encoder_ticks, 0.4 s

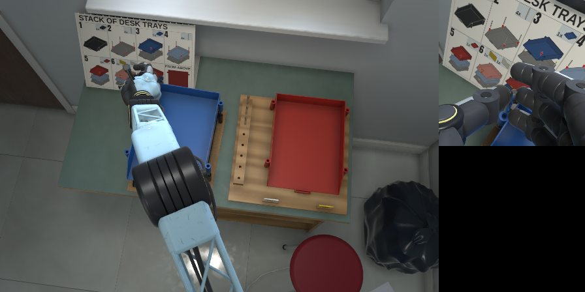R joints -36 68 -1 75 20 -15 67, 897 557 266, 69 37 -63, 55 -83 11, 3, tips 0 -13 175, 30 7 176, 0 13 178, -30 7 177. Torso joints 751. Camera 283 157 1522, 33 7 -94, 21 -98 0
1644,2817,2040,2905,2279,1880,2811,3,0,-13,175,30,7,176,0,13,178,-30,7,177,751

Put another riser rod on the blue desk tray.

1650,2845,2052,2896,2271,1860,2810,0,0,-8,173,30,7,177,0,5,175,-30,7,176,751
